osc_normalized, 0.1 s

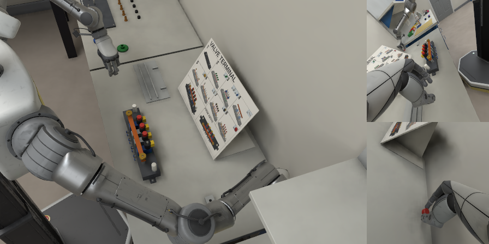R 704 -513 38, 14 -16 -98, 74 67 0, 7, tips 16 34 134, 17 65 135, 7 48 71, -11 45 63. L 476 298 143, 0 0 -100, 0 100 0, 29, tips 15 -28 134, 26 -73 136, 6 -73 136, -11 -43 71. Base. Camera 67 -746 1221, 37 47 -80, 80 -60 2

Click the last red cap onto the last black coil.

[-0.058, 0.087, 0.092, -0.004, 0.000, -0.027, 1.00, 0.000, 0.000, 0.000, 0.000, 0.000, 0.000, 0.000, 0.000, 0.000, 0.000, 0.000, 0.000, 0.000, 0.000, 0.000, 0.000, 0.000, 0.000, 0.45, 0.000, 0.000, 0.000, 0.000, 0.000, 0.000, 0.000, 0.000, 0.000, 0.000, 0.000, 0.000, 0.000, 0.000, 0.000]
